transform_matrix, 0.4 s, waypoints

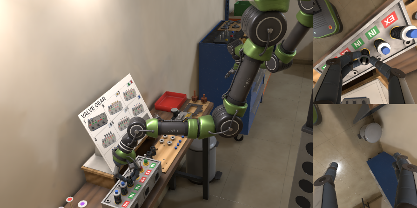R 559 -413 959, 27 -10 -96, 96 -1 27, 126, tips 0 -75 146, 12 74 147, -12 74 147. L 410 607 968, -2 -3 -100, 37 93 -4, 18, tips 0 18 145, 12 -17 146, -12 -16 146. Base. Camera -413 1164 1867, 64 -58 -50, -70 -71 -8
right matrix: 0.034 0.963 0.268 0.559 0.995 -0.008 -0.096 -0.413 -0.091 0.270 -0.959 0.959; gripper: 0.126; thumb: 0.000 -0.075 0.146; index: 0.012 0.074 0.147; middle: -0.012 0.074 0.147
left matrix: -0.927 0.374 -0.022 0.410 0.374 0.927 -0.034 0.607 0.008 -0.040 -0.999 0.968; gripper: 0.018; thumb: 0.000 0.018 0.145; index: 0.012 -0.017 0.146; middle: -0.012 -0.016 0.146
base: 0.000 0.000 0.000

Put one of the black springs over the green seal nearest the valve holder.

right matrix: 0.034 0.963 0.268 0.559 0.995 -0.008 -0.096 -0.413 -0.090 0.270 -0.959 0.960
left matrix: -0.927 0.374 -0.022 0.410 0.375 0.927 -0.034 0.607 0.008 -0.040 -0.999 0.968; gripper: 0.024; thumb: 0.000 0.021 0.145; index: 0.012 -0.019 0.146; middle: -0.012 -0.019 0.146
